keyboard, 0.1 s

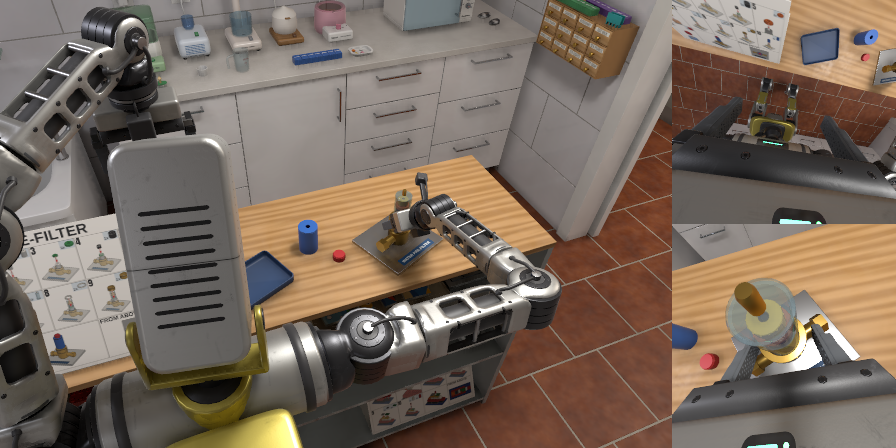R 172 855 920, -25 74 63, 93 0 36, 74. L -273 467 616, 0 100 0, 94 0 35, 110. Base. Camera 931, 1 68 73, 100 -1 0

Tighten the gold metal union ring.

R> w1 q6
